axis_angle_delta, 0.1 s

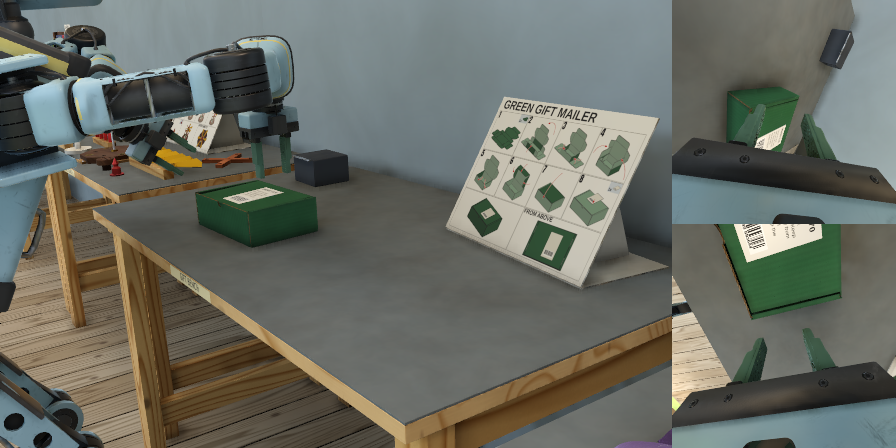R 538 -150 159, 1 1 -100, 100 3 2, 50. L 460 141 153, 78 3 -63, 63 4 78, 50. Base. Camera -156 -1509 473, 50 82 -28, 84 -54 -6

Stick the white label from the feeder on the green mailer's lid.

right position: -0.7 -1.7 0.5; rotation: -0.30 0.95 -0.05 0.4
left position: 0.0 0.0 -0.1; rotation: 0.34 0.25 0.91 0.1
base: 0.0 0.0 0.0
